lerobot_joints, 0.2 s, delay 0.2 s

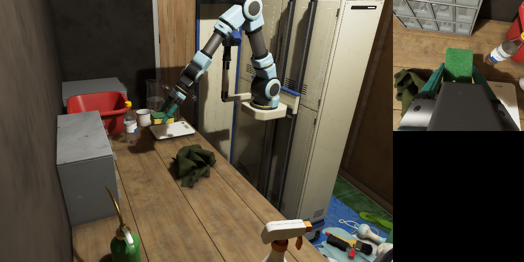R joints 82 18 -9 126 -39 -4 40, 165 -687 191, 1 -64 -77, -100 -2 0, 63. Torso joints 613. Camera 1288 -1018 676, -82 37 -43, 40 92 1
{"j1.pos": 82.1, "j2.pos": 17.7, "j3.pos": -8.7, "j4.pos": 126.1, "j5.pos": -39.3, "j6.pos": -4.4, "j7.pos": 39.7, "grip.pos": 79, "t1.pos": 613.0}

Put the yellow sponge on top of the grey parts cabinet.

{"j1.pos": 103.9, "j2.pos": 20.6, "j3.pos": 19.9, "j4.pos": 111.9, "j5.pos": -39.9, "j6.pos": 10.8, "j7.pos": 36.3, "grip.pos": 73, "t1.pos": 613.0}
